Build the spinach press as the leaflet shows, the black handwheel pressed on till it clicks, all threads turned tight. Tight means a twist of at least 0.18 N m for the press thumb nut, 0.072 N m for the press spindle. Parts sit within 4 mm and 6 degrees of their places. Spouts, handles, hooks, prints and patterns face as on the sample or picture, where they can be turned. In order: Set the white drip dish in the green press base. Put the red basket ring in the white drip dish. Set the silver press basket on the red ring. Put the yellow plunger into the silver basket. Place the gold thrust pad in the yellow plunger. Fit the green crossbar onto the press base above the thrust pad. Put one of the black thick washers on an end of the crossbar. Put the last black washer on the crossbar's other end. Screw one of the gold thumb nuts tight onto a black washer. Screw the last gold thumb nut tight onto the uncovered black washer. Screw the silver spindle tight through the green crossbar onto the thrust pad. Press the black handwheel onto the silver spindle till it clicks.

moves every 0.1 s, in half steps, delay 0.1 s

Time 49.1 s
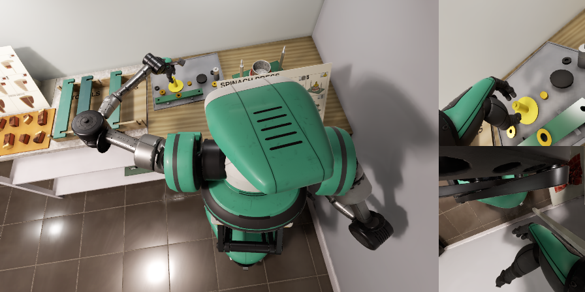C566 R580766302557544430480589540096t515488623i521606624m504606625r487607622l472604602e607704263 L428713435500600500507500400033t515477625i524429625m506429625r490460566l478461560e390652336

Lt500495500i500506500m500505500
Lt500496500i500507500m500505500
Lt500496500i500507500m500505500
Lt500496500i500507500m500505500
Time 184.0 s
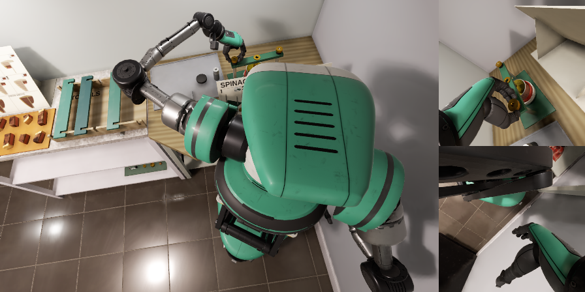C566 R590751278524544413498589545096t515488623i521606624m504606625r487607622l472604602e602691231 L503689435500600500400500498023t515472624i524434625m506435625r490457556l478458551e423638375

L500500500500602498500e564466564
L500500500500604500500
L502498500502606500500
L502498500502604500500e581482555
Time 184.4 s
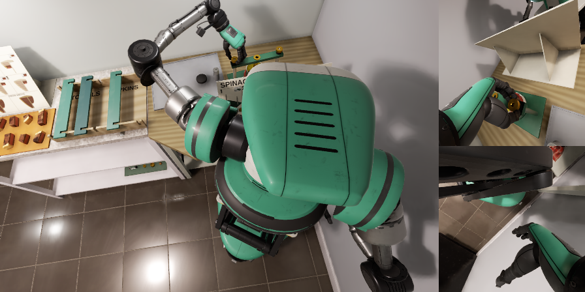C566 R590751278524544413498589545096t515488623i521606624m504606625r487607622l472604602e602691231 L503689435501600500425500566023t515472624i524434625m506435625r490457556l478458551e438633388

L502498500500592500500
L500498500500578500500
L500498500502558500500e542490519
L500498500502538502500t500493499i499503500m500505499
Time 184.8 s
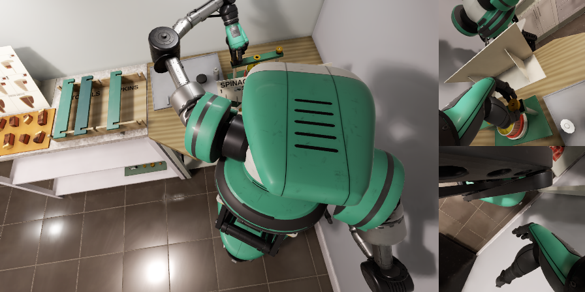C566 R590751278524544413498589545096t515488623i521606624m504606625r487607622l472604602e602691231 L503689435502600500473501596023t516472624i524434625m506435625r490457556l478458551e450631395

L500498500502518502500t500498500i500501500m500501500
L500498500t500501500i500500499m500499500
L500498500t500501500i500499500
Lt500502500i500498500m500498500
Lt500502499i500497500m500497499
